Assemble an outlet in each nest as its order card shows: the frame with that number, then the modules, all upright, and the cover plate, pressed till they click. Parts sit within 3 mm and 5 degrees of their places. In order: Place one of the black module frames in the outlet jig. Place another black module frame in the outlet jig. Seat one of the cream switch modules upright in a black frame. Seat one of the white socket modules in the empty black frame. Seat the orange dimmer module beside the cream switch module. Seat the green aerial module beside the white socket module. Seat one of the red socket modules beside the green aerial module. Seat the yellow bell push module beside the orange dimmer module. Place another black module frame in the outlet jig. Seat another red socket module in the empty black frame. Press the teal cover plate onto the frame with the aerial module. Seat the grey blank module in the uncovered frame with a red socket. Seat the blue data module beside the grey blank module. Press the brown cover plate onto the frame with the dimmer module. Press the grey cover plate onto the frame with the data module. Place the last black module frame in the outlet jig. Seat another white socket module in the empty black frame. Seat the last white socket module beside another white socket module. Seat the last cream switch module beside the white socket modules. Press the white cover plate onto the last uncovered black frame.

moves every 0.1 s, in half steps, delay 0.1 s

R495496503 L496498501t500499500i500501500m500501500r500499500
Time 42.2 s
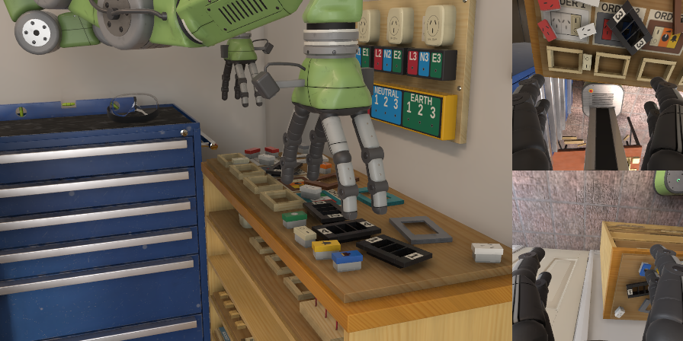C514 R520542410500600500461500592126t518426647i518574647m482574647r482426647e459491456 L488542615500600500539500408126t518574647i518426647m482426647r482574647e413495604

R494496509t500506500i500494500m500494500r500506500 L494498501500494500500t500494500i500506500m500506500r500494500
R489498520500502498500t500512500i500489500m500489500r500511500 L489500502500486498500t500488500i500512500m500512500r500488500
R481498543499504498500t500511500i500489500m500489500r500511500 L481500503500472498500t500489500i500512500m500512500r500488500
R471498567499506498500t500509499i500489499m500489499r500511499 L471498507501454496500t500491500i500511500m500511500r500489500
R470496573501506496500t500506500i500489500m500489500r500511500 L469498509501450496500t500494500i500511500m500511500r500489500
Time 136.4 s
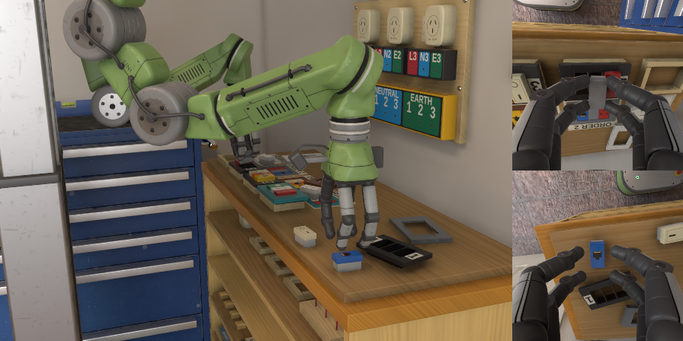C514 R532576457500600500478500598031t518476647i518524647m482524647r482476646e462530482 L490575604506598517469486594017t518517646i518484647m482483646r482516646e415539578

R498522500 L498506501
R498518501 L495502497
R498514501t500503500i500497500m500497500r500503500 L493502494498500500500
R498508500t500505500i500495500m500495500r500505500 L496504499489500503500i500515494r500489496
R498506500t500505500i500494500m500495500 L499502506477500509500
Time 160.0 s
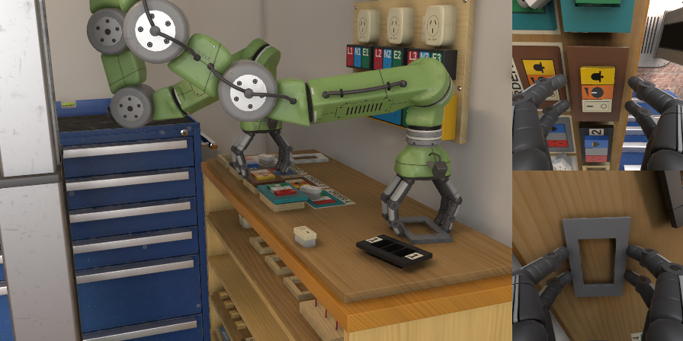C514 R571586496500600500401500489069t518458647i518543647m482543647r482458647e494522489 L500578573499600499404499471071t518543647i518456647m482456647r482545647e428540579

L498496501t500500499i500502500m500502500r500498500
Lt500496499i500507499m500507499r500493499
L498498500500500498500t500498500i500502500m500502500r500498500
L498500500t500495500i500504500m500504500r500496500
L496502501t500499500i500503500m500503500r500497500
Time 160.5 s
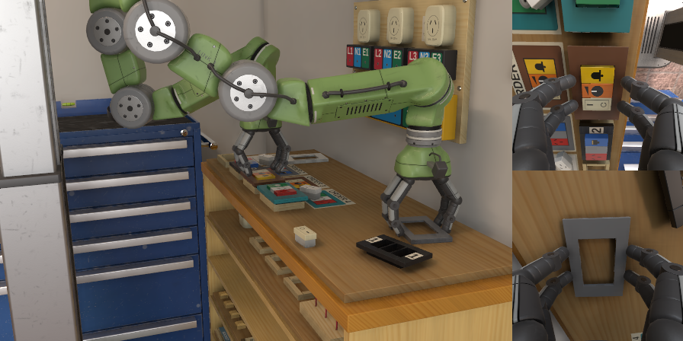C514 R571586496500600500401500489069t518458647i518543647m482543647r482458647e494522489 L500577573500600500404500471054t518536646i518465646m482466646r482535646e428540579

L498502501t500495500i500509499m500509499r500491499
L498504500t500499500i500501500m500501500r500499500
L498506500m500498500
L498508500
L498512501
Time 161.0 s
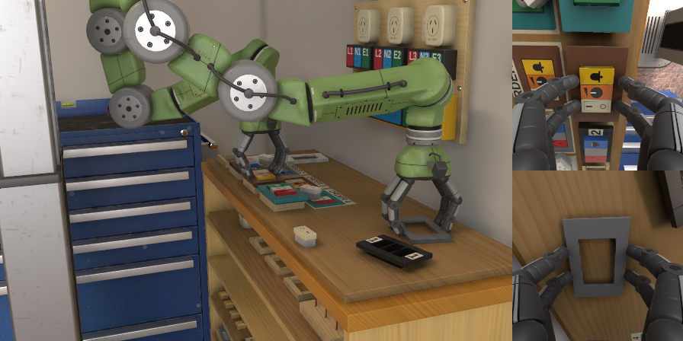C514 R571586496500600500401500489069t518458647i518543647m482543647r482458647e494522489 L500579573500600500404500471048t518533646i518469646m482469646r482531646e427541579

L496520501i500497501m500498501
L494526501r500502501
L492530500i500496501r500502502
L492532500m500497501
L491536502t500500501i500495502m500497502
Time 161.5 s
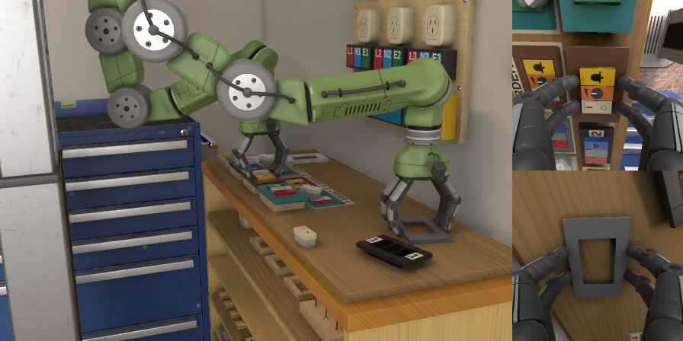C514 R571586496500600500401500489069t518458647i518543647m482543647r482458647e494522489 L500579573502600501404502471048t518533646i518469646m482468646r482532644e426540579

Lr500503504
Lt500500501m500497502
Li500495502r500504504
Li500495502m500497502r500504504
L493532502t500503500i500491502m500494502r500508504
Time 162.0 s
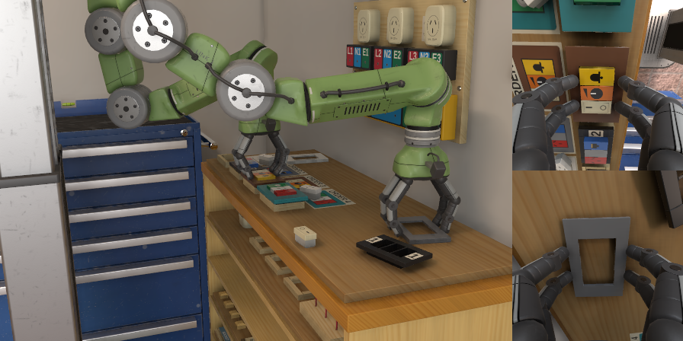C514 R571586496500600500401500489069t518458647i518543647m482543647r482458647e494522489 L500579573502600501404502471048t518532647i518468646m482468646r482531645e426541579

R504500501 L496510501t500510500i500484502m500487502r500515504
R504496501 L497486503t500516500i500478502m500481502r500522504
R502488500 L496476507500502502500i500477501m500479501r500526503
R498478500 L493472511500506500500t500505500i500493499m500492499r500510499
R494466501 L482470522498512500500t500499500i500504499m500502499r500497498
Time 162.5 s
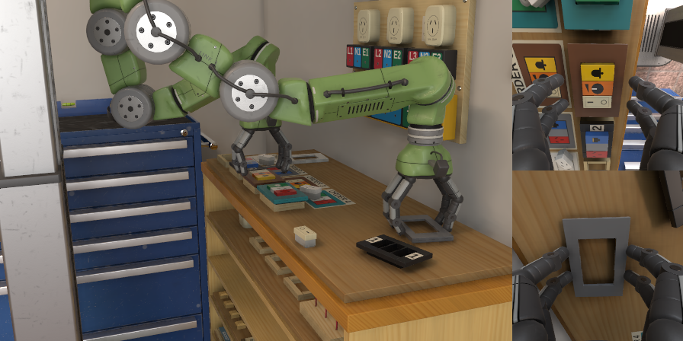C514 R572585496500600500401500489069t518458647i518543647m482543647r482458647e494522489 L500576574500600501404500472084t518547647i518447648m482449648r482552649e427541579

R494458501 L475468533498518500500i500508499m500506499r500492498
R493456504 L471468544500524500500
R486454517500498500500 L463478567500536500500m500503500
R475456533 L453488591500550500500
R460468554500498500500 L445496608502558500500m500501500
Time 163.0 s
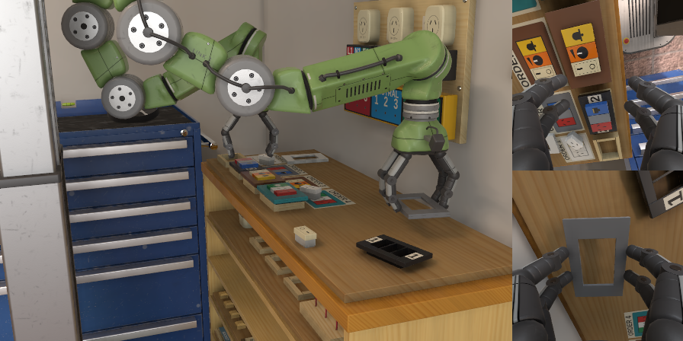C514 R569573498501600500401501488069t518458647i518543647m482543647r482458647e493520490 L492569587500600499400500496075t518545647i518454647m482454647r482545647e422535580

R443484574502496500500 L439498613502562499500
R425494595502494500500 L437500614502564499500
R416498607502494499500 L437500614502564500500
R413500612502494499500 L439500613502562500500
R412500614502494499500 L443500607502558500500
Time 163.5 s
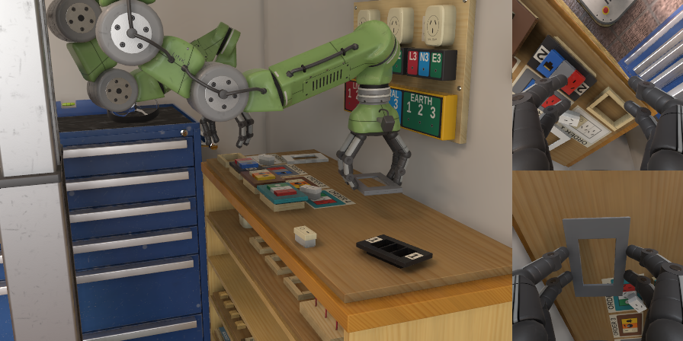C514 R552570521502600501401502484069t518458647i518543647m482543647r482458647e481523495 L476569617501600499414501552075t518545647i518455647m482455647r482545647e416530576

R412500616504494501500 L450500593504550501500
R412502616504494501500 L462500573504540501500
R412502614504494499500 L474500549504528501500
R410500614504494499500 L485500529502516500500
R410500614504494499500 L493498513
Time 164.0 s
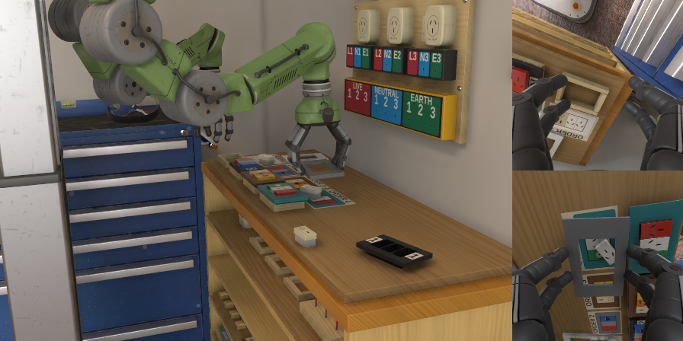C514 R528571553504600503402504479069t518458647i518543647m482543647r482458647e470526501 L466569637500600499440501580075t518545647i518455647m482455647r482545647e420527579

R412498614504494499500 L498498501502502500500
R412500614502494499500
R412500614502494499500
R415504613504494499500 L498498500
R418508608504494499500
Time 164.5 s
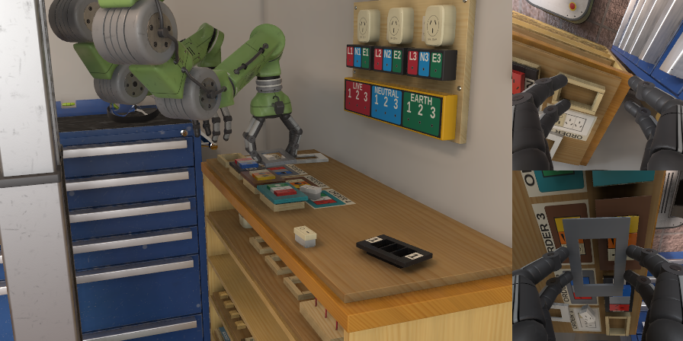C514 R505571584505600504404506474069t518458647i518543647m482543647r482458647e467526513 L466569638500600500441500581075t518545647i518455647m482455647r482545647e421527579

R430516592504494499500
R443520573e493498527 Le495470495
R462516546504498501500
R479510528
R491506510
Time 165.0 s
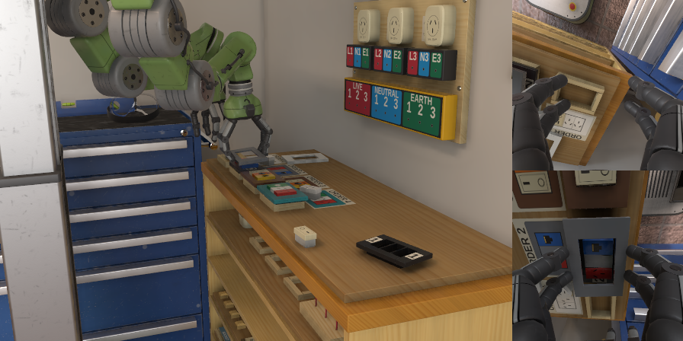C514 R490575604506600506405508470069t518458647i518543647m482543647r482458647e464524526 L465569638500600500441500581075t518545647i518455647m482455647r482545647e420523578

hold
R500498500
hold
hold
hold
R499498494 L499498496
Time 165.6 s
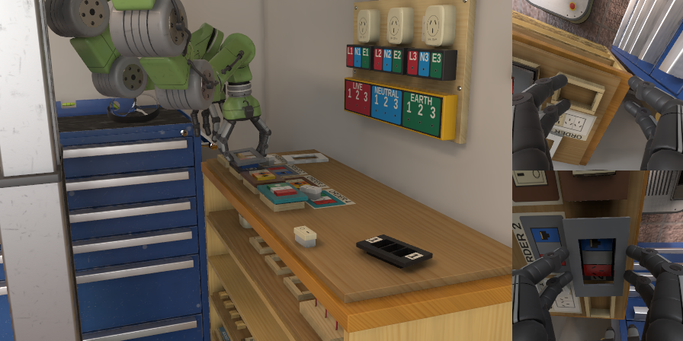C514 R490575605506600507405507470069t518458647i518543647m482543647r482458647e464524527 L466569638500600500441500581075t518545647i518455647m482455647r482545647e420523578

L501498494
hold
hold
R500500498e500514502 Le501512502
R500506498e500514500
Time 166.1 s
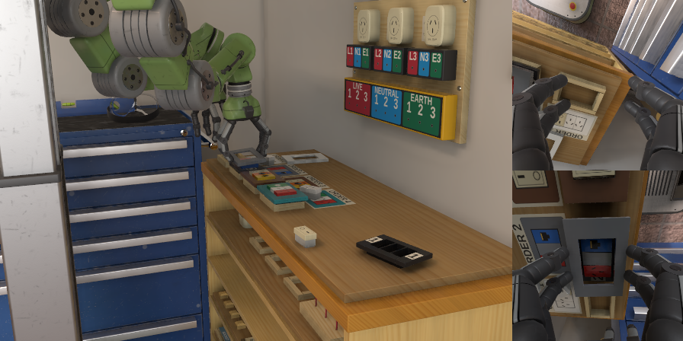C514 R490575604506600507405507470069t518458647i518543647m482543647r482458647e464524527 L466569638500600500441500581075t518545647i518455647m482455647r482545647e420523578

R501510496
R499508496
R499510496
R499508498
R499506498
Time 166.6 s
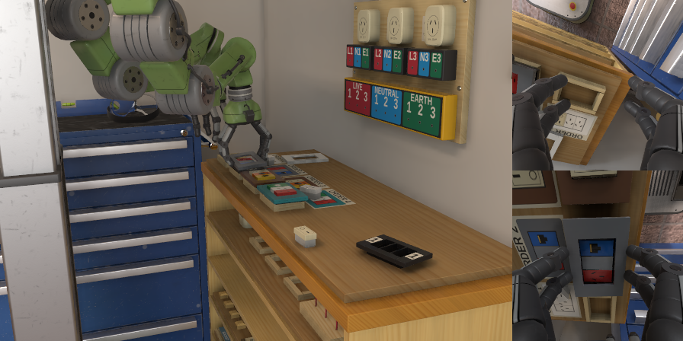C514 R490578604506600507405507470069t518458647i518543647m482543647r482458647e464526527 L466569638500600500441500581075t518545647i518455647m482455647r482545647e420525579

R500504502
R503502505
R503502505495500503500
R501500502492500506500
R500502498490500508500
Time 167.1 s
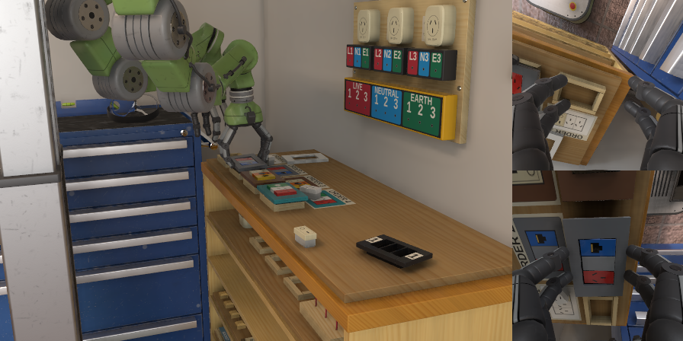C514 R490579605504600504405505470069t518458647i518543647m482543647r482458647e465525528 L466569638500600500441500581075t518545647i518455647m482455647r482545647e420525579

R501504496492500506500t500507499i500489499m500489499r500511499
R499506496t500502500i500496500m500496500r500504500
R497506495500500502500t500499500i500501500m500501500r500499500
Rt500499500i500501500m500501500
R499500498t500498500i500502500m500502500r500498500
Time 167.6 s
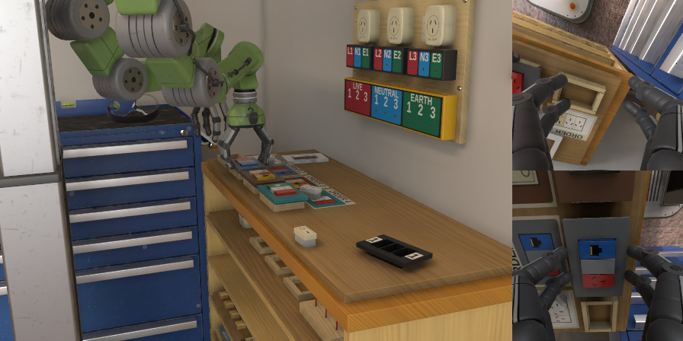C514 R490581605500600500405500470072t518456647i518544647m482544647r482456647e466523532 L466569638500600500441500581075t518545647i518455647m482455647r482545647e420525579

Rt500498500i500502500m500502500r500498500
R499500498t500497500i500503500m500503500r500497500
Rt500497500i500503500m500503500r500497500
Rt500497500i500503500m500503500r500496500
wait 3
R499490498
R499482498t500504500i500497500m500497500r500502500
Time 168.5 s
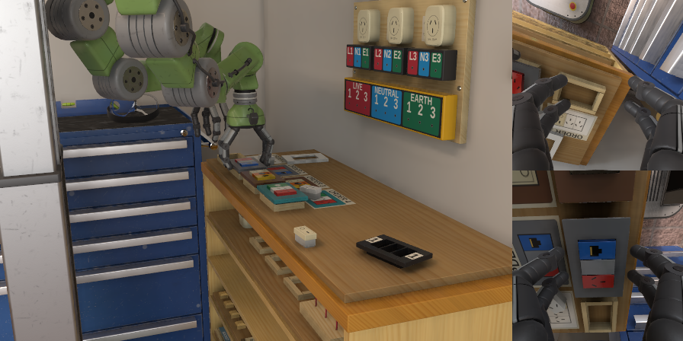C514 R490581605500600500405500470081t518451647i518549647m482549647r482451647e466523532 L466569638500600500441500581075t518545647i518455647m482455647r482545647e420525579

R499482498t500509500i500492500m500492500r500508500
R499490498t500512500i500488500m500488500r500512500
R499494498t500510500i500488500m500488500r500512500
Rt500501500i500498500m500498500r500501500
Rt500505499i500493499m500493499r500507499
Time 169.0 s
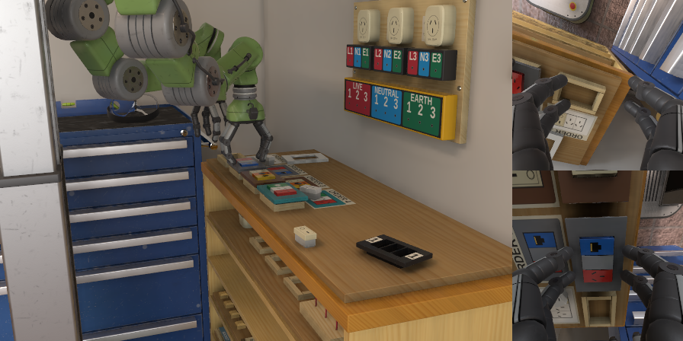C514 R490578605500600500405500470057t518463647i518537647m482537647r482462647e466523532 L466569638500600500441500581075t518545647i518455647m482455647r482545647e420525579

Rt500502500i500498500m500498500r500502500
Rt500502500i500497500m500497500
Rt500505499i500492499m500492499r500508499
R499500498t500501500i500499500m500499500r500502500
R499502498t500505499i500494499m500494499r500507499
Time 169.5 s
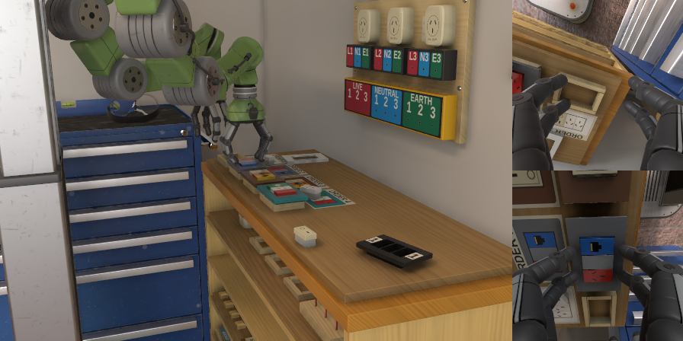C514 R490578605500600500405500470048t518467646i518531646m482531646r482468646e466522532 L466569638500600500441500581075t518545647i518455647m482455647r482545647e420525579

R499506498t500499501i500502501m500502501r500498501
R499508498
R497512495i500503501
R496520493i500503500m500503500
R496528491i500504501r500496501
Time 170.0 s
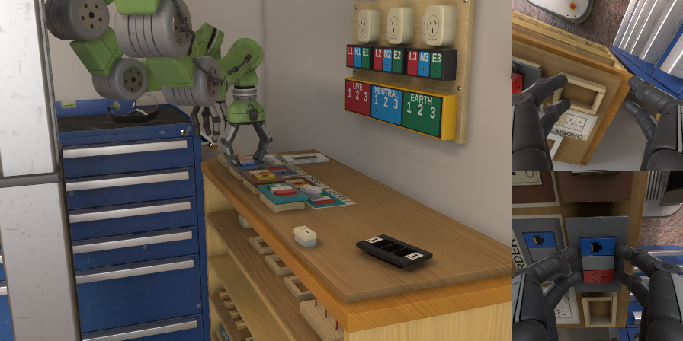C514 R490579605500600501405500470047t518467647i518530646m482531646r482470646e466523532 L466569638500600500441500581075t518545647i518455647m482455647r482545647e420525579

R497532489m500504501
R497536489i500505502r500495501
R497536489i500506502m500505501
Rm500505502r500494501
Ri500507502m500506502
Rr500493501
Ri500508503m500507502
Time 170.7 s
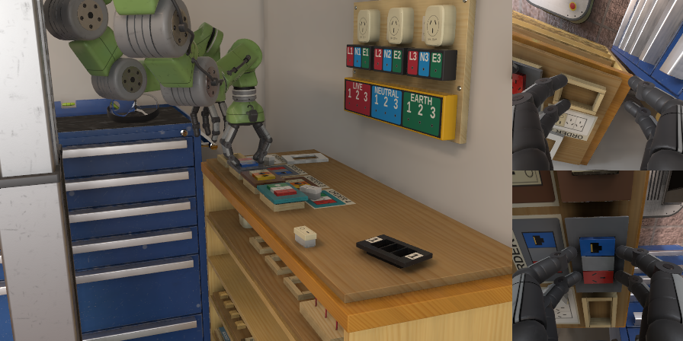C514 R490579605500600501405501470047t518467646i518530645m482531646r482469646e466523532 L466569638500600500441500581075t518545647i518455647m482455647r482545647e420525579

R497532489r500492501
R498510493t500499501i500509504m500508503
R499486496r500493502
R503474486498502500500i500510502m500507502
R507468471500508498500i500502500m500500499r500502500 L503498497
R512464443502516499500t500501499i500496498m500496498r500505499 L525496492500504500500
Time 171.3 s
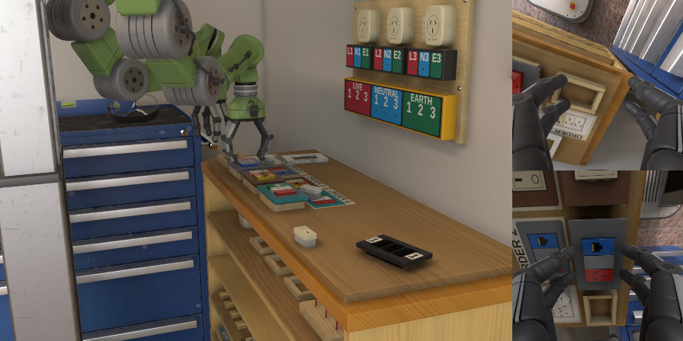C514 R491576604500600499404500471057t518466647i518539649m482538648r482461648e467522532 L466569639500600500441500581075t518545647i518455647m482455647r482545647e420525579

R520462418500524500500i500494498r500505499 L551496486500508500500
R532472393500532500500m500497499 L564498466500514500500
R541486376500538500500 L563500443500522500500
R544496363498542501500 L565500419500530498500
R543498356498542501500 L568498399500536498500
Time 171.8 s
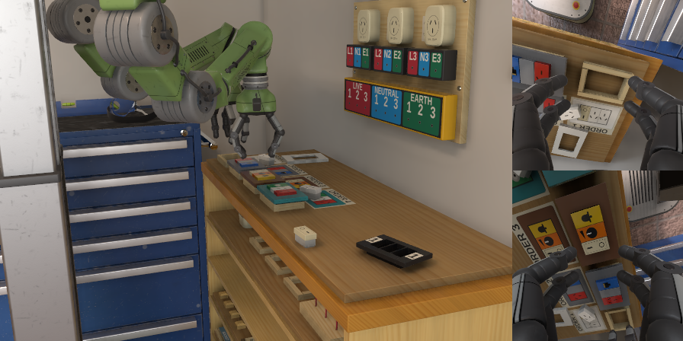C514 R499569578500600501400500498050t518467646i518534647m482534646r482466647e465528514 L480569629499600500452500588075t518545647i518455647m482455647r482545647e423525582

R541500356498544500500 L565498386500540498500
R541500356496544499500 L562498381499540498500
R543502356496544499500 L560498381499540498500
R543502356498544500500 L556500380498542500500
R543502358498544501500 L548500378498542500500
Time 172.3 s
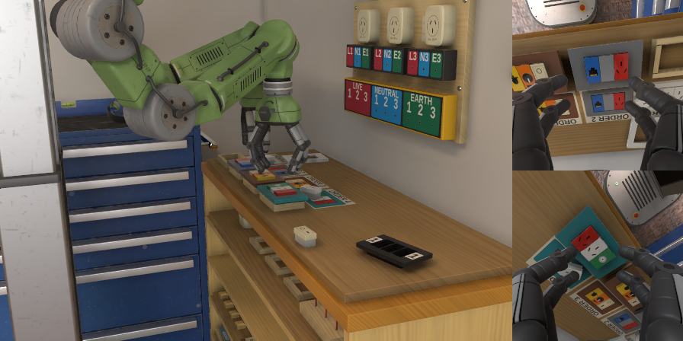C514 R510569540500600501407500538050t518467646i518533647m482534646r482466647e457531492 L498569599500600501487499599075t518545647i518455647m482455647r482545647e425526581

R543502358498542501500 L543500375498540500500
R543500356496544499500 L541498374498540500500
R543500356496544499500 L539498374496540499500e542492481
R541500356496544499500 L541498376497542497500
R541500358498544500500 L545498377499542498500
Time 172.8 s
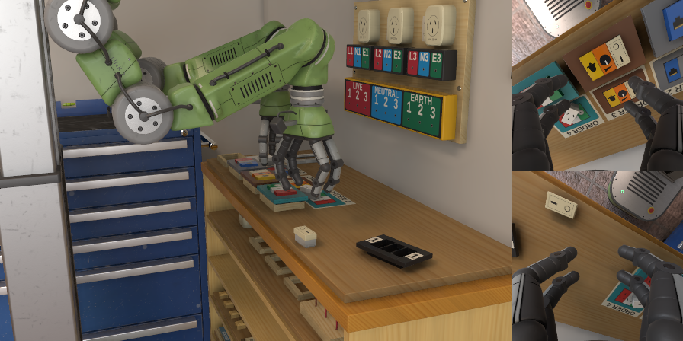C514 R522569502500600501429499571050t518467646i518533647m482534646r482466647e451530486 L510569565499600501525500597075t518545647i518455647m482455647r482545647e435525578

R542500360498542500500 L548500378498542500500
R542500364496540499500 L555498377496540499500
R535500383496536499500e543490486 L558498380496540499500e542494471
R527500406496528499500 L560498383498542500500e575472438
R518498434498520500500 L559500385500540500500e578460433
